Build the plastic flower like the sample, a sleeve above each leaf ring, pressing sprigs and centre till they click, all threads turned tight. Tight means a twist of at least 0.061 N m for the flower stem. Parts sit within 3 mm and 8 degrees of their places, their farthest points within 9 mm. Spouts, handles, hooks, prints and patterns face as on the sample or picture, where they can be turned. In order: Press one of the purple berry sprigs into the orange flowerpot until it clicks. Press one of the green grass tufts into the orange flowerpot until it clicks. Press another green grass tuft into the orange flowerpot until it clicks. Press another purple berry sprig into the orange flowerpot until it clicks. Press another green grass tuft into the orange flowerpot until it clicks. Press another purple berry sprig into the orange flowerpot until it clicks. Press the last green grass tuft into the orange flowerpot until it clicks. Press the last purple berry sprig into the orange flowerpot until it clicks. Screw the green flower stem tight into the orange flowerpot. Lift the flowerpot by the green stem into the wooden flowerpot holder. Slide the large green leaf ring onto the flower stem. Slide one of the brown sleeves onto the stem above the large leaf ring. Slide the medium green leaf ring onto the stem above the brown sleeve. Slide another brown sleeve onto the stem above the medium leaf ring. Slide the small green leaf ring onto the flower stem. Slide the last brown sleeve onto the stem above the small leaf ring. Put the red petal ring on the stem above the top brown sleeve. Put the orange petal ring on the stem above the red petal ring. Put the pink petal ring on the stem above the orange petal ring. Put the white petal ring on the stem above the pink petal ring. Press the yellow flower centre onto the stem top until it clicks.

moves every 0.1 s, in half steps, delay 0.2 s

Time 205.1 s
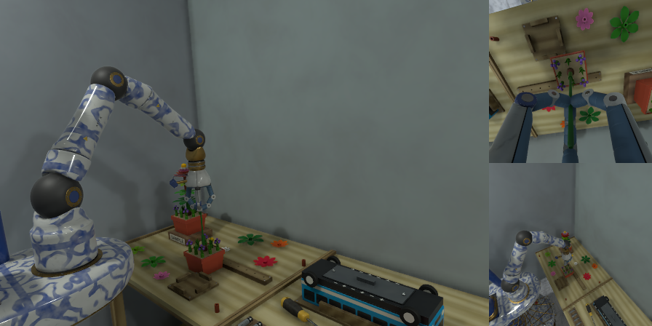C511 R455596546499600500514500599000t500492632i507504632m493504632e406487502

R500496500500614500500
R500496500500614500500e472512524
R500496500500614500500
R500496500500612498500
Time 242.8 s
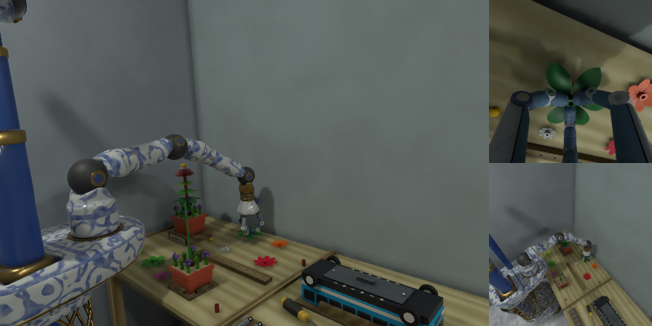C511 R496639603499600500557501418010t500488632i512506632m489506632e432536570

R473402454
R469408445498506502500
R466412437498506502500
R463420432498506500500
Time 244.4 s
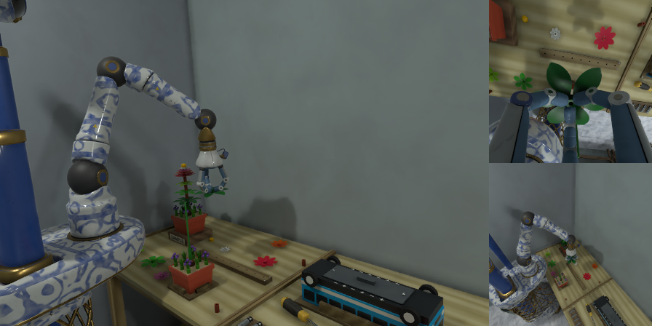C511 R464579543500600502541501409010t500488632i512506632m489506632e395472527

R448478410496508503500m515494489
R454488417498508500500
R464496429
R477504453498504500500
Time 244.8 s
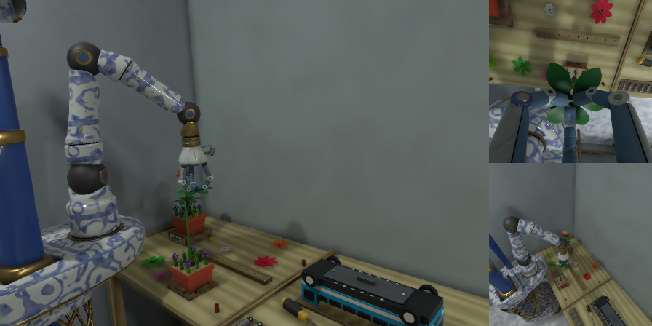C511 R453573524499600501535502406010t500488632i512506632m489506632e388469494

R487512476
R496512489498502500500
R499508496498502500500
hold
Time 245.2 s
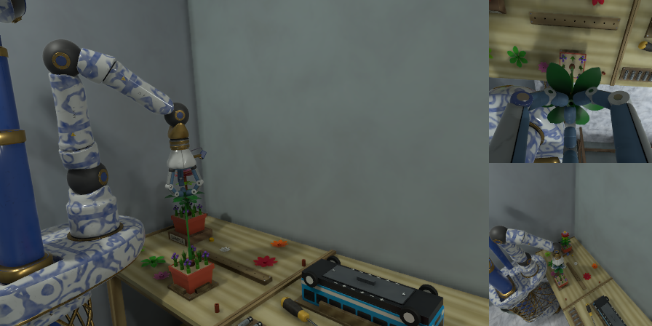C511 R449575515499600501532501405010t500488632i512506632m489506632e386470486

R502500500
hold
hold
hold
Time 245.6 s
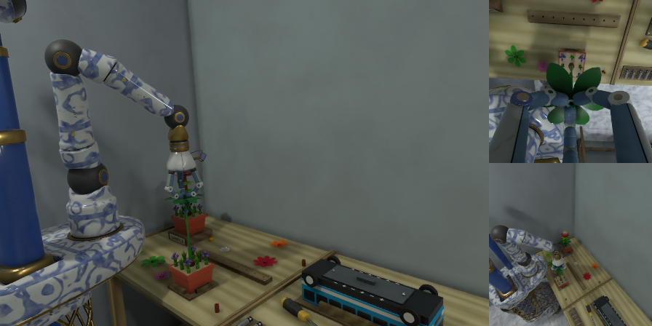C511 R449575515499600500532501405010t500488632i512506632m489506632e386469487

R502506500496496499500
R502512500492492500500
R502514500494494499500
R502510500
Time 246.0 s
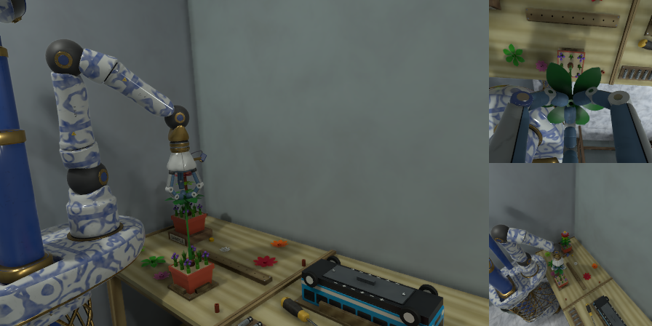C511 R449577515499600497534498406010t500488632i512506632m489506632e387469490

R500508500
R500510500
hold
hold
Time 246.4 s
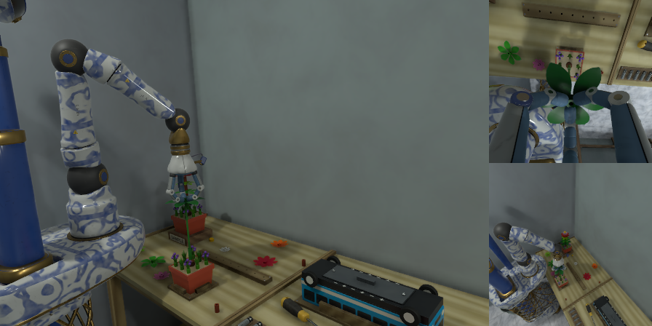C511 R449578515500600497535497406010t500488631i512507632m489506632e388469492

R498496500
R498486500
R500482500
R500482500
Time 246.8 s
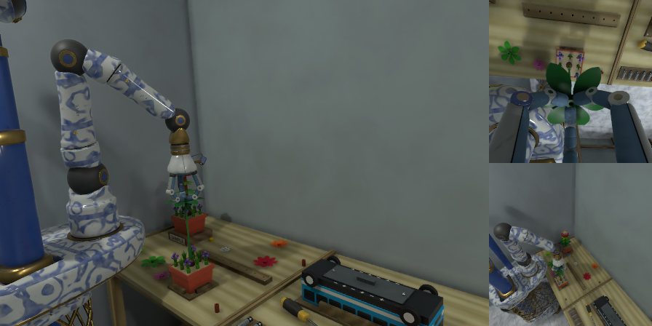C511 R449577515500600497535497406010t500488632i512506632m489506632e387469490

Ri485493489
R500496500
hold
hold
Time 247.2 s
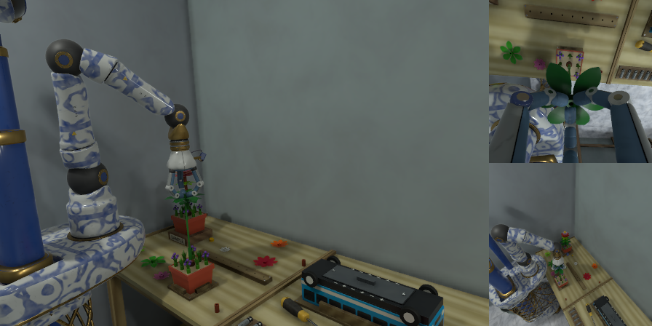C511 R449575515500600497535497406010t500488632i512506632m489506632e386469488

hold
R498508500
R498516502500500498500
R498516502
R500512500
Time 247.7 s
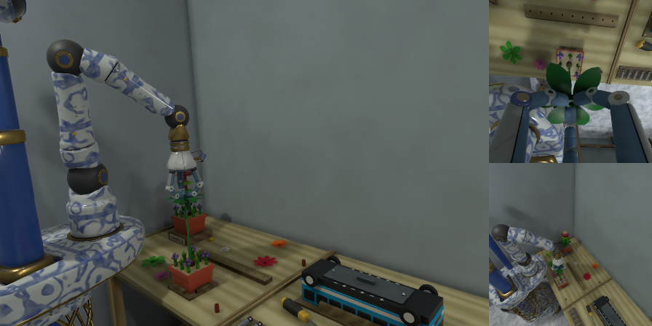C511 R449576515500600496535497406010t500488632i512506632m489506632e386469490

R500510500
R500508500
R500506500
hold
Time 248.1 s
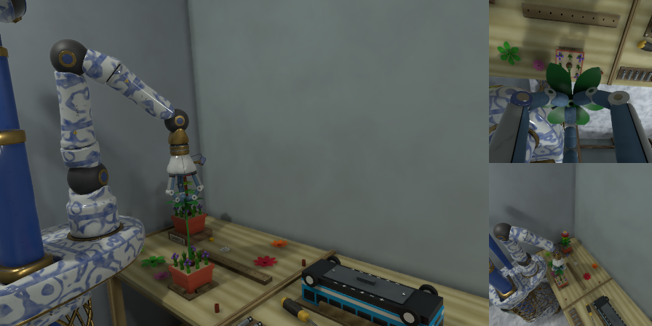C511 R449579515501600496535496406010t500488632i512506632m489506632e387469492

hold
hold
R500516500
R500532500
R500546502
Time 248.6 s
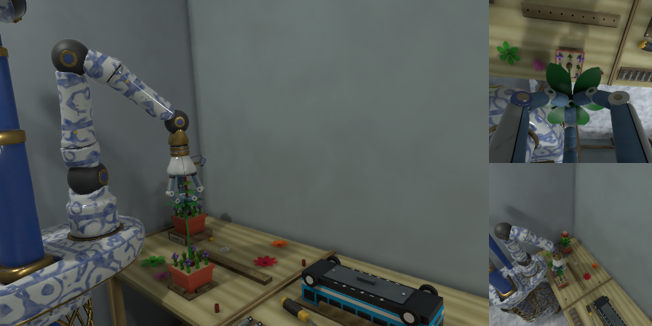C511 R449579515501600497535496406010t500488632i512506632m489506632e388468494

R500554500
R502556500
R504554497
R501548496
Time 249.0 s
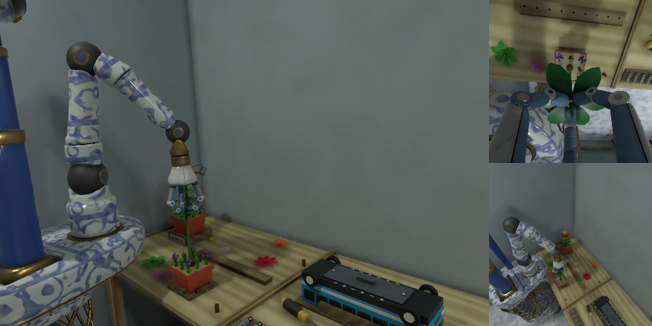C511 R449590515500600496535497406010t500488632i512506632m489506632e393469517

R500538498500500498500t500506496i488495491m512495492
R500526498t500502499i496498498m504498498
R500516498t500499500i501500500m500501500
Rt500499500i501501500m499501500
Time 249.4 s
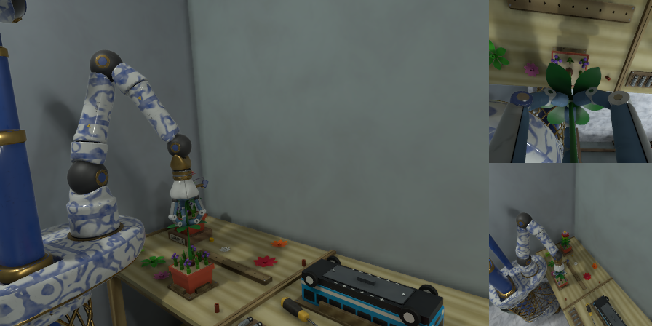C511 R449599515501600496535496406010t500488632i512506632m489506632e400473526

Rt500498500i501501500m499501500
Rt500498500i501501500m498501500
Rt500497499i502502499m497502499
hold
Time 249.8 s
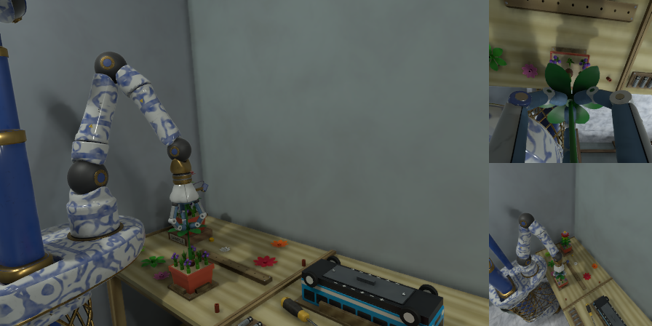C511 R449601515501600496535496406014t500485632i514507633m487507633e401473527

Ri501501500m498501500
Rt500499501
Rm500501501
Rm500501500
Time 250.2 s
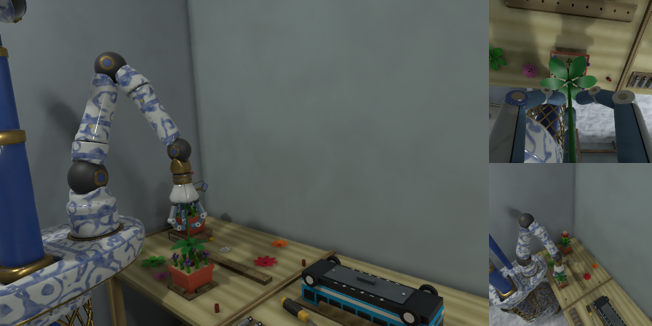C511 R449601515501600496535496406019t500483631i516509632m485508632e401473527

hold
hold
hold
hold
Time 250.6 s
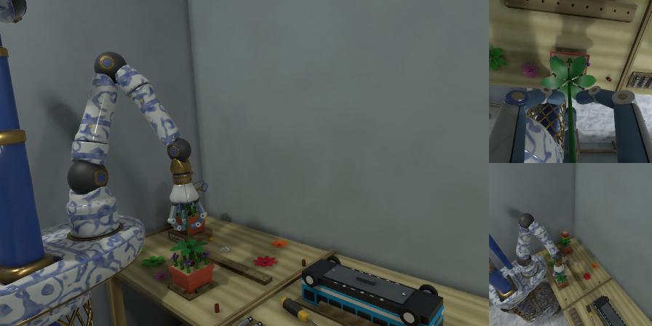C511 R449601515501600496535496406020t500482633i516509633m485509632e401473527

hold
hold
hold
hold
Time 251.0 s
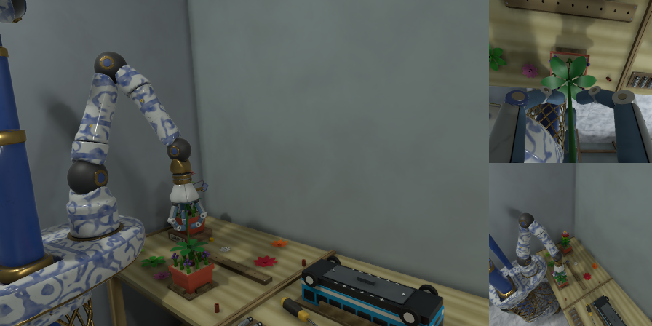C511 R449601515501600496535496406020t500482633i516509633m485509632e401473527

hold
hold
hold
hold
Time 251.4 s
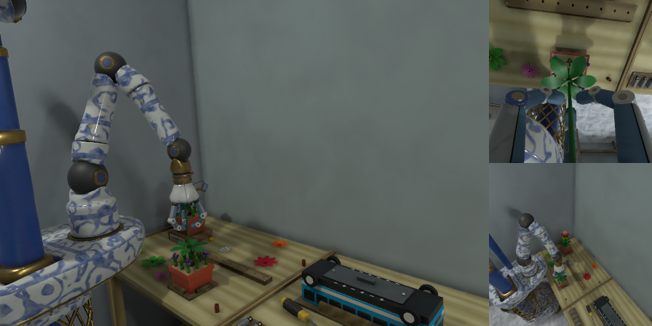C511 R449601515501600496535496406020t500482633i516509633m485509632e401473527

R500490502
R500476502
R500458502
R500442502
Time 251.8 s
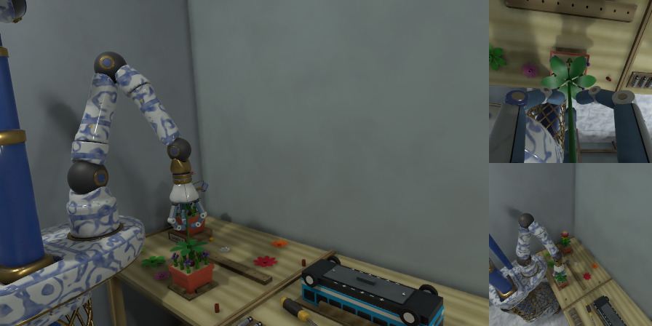C511 R449599515501600496535496406020t500482633i516509633m485509632e398472525

R498432502500500502500
R496434501e473488334
R498436498e483504336
R506432497500502500500e480512386
